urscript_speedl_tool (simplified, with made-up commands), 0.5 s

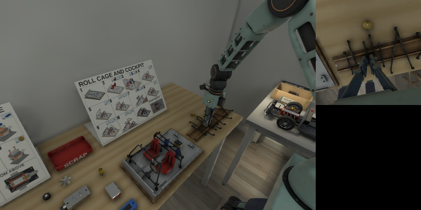R 278 563 644, 0 100 0, 71 0 70, 11. Base. Camera 596, 2 59 81, 100 -4 0

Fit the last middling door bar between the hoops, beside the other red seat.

speedl(in_tool([0.001, -0.001, 0.004, 0.00, 0.00, 0.00]), a=5)
rq_move(255)
set_base([0.000, 0.000, 0.000])
